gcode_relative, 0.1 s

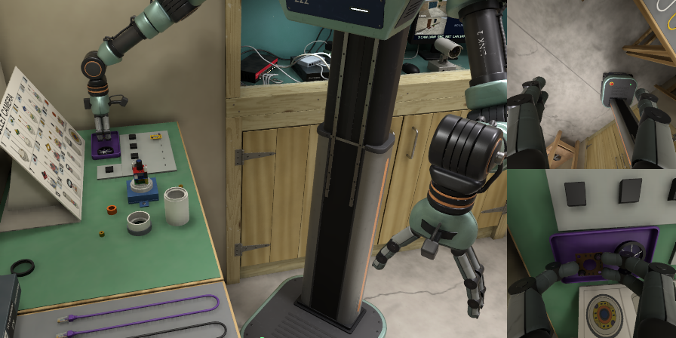R 223 -692 865, 3 2 -100, 65 76 4, 29, tips 0 -25 129, 12 20 130, -12 21 130. L 489 381 1089, 0 0 -100, 0 -100 0, 126, tips 0 75 145, 12 -74 147, -12 -74 147. Base. Camera 1096 472 1627, -70 -48 -53, -58 82 3

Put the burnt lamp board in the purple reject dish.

T1 G91 G1 X0.0 Y0.0 Z0.0 A0.0 B0.0 C0.0 S13.9
